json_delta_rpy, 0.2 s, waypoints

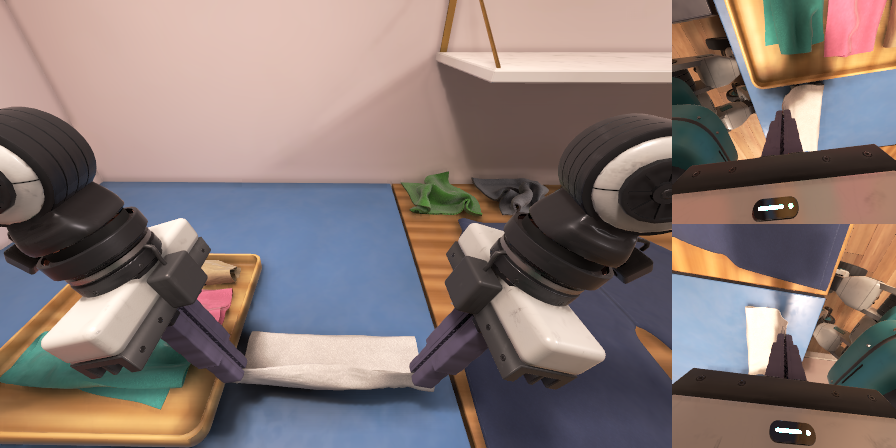R 326 -66 88, -4 31 -95, -99 -13 0, 2. L 300 153 89, 4 -31 -95, 99 12 0, 2. Base. Head 8 36. Camera 157 12 407, 80 11 -59, 14 -99 0

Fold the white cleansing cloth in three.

{"right": {"position": {"x": -4.4, "y": -0.6, "z": -8.0}}, "left": {"position": {"x": -3.8, "y": -1.1, "z": -9.1}, "rotation": {"roll": 0.0, "pitch": 0.1, "yaw": 0.0}}, "head": {"pan": -0.1, "tilt": 0.0}}
